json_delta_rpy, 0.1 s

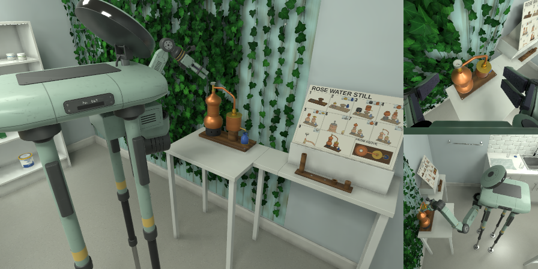R 687 290 419, 72 -25 -64, -33 -94 -1, 120. Base. Camera -147 -845 724, 53 73 -44, 81 -59 -2

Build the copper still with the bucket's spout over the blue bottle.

{"done": true}
